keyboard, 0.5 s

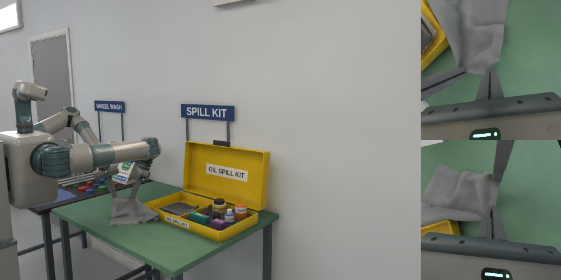R -451 623 1904, -38 91 -17, -39 1 92, 5. L -544 609 1868, 24 97 10, -89 26 -38, 2. Base. Camera 697, 0 16 99, 100 1 0

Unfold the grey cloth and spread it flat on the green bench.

R> a23 f30 w50 z2 L> a23 f36 w50 x2
